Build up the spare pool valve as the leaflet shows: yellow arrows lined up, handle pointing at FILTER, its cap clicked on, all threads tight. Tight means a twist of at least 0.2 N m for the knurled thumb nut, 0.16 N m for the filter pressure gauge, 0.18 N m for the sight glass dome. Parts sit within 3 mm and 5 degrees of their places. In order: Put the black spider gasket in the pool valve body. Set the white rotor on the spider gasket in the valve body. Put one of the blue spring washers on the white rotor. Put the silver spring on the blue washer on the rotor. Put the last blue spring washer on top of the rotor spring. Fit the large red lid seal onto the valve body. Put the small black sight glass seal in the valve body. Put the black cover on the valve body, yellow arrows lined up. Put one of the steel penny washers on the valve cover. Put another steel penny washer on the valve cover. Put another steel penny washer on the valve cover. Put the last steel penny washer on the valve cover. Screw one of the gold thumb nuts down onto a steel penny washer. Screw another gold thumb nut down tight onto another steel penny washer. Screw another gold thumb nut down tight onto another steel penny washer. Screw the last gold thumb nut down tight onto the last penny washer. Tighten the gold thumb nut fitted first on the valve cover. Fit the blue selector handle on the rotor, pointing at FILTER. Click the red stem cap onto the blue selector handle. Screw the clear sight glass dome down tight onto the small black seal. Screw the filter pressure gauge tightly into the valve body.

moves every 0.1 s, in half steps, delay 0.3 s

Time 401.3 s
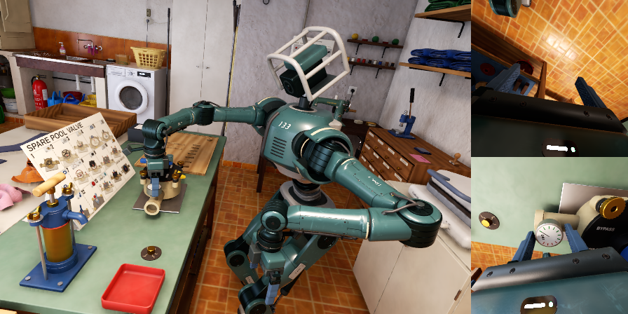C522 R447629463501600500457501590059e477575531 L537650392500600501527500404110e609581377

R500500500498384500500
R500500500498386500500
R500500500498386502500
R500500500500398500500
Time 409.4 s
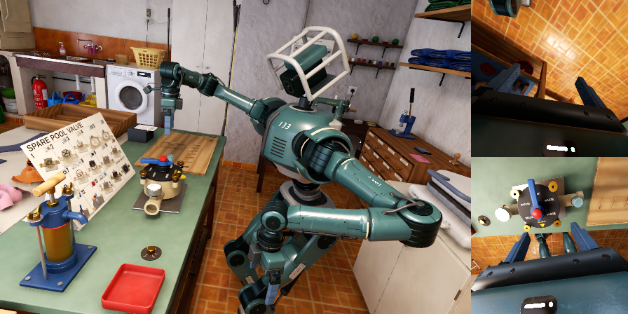C522 R449588506501600500492500600081e477553572 L537650392500600501527500404110e609581377

hold
hold
hold
hold
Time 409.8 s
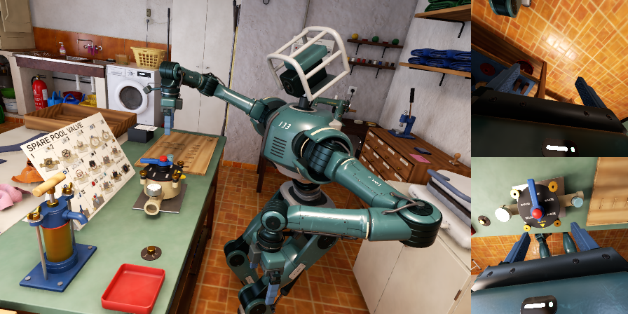C522 R449588506501600500492500600081e477553572 L537650392500600501527500404110e609581377

done
